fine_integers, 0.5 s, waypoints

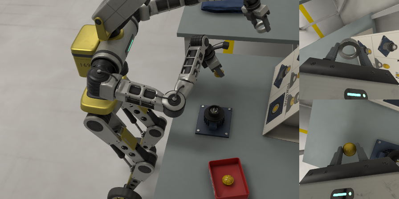R 474 77 123, 38 21 -90, 49 -87 0, 40. L 636 284 214, 39 4 -92, 75 -60 28, 58. Base. Camera 596 -1172 1315, -24 64 -73, 97 24 -11
47439,7721,12250,-28634,-7446,-6474,4035,63616,28445,21410,26375,13266,5590,5751,0,0,0

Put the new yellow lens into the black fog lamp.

47878,-8492,14206,-29799,-4213,-6669,3210,63607,28424,21432,26378,13268,5597,4820,1,-1,0
